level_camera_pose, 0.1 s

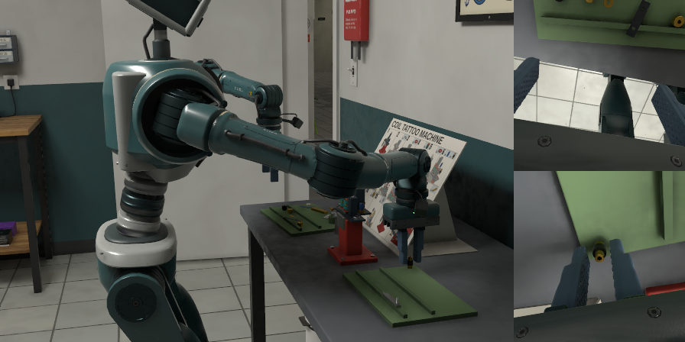R 319 494 1323, 1 100 -1, -97 0 -23, 22. L 26 389 1727, -1 100 0, 17 0 -99, 110. Base. Camera 1379, -1 22 98, 100 3 0
R580623581501600499403500477022 L506597682499600500517500401110 B500500500

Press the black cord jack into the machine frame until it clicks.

R580624581501600499403500477022
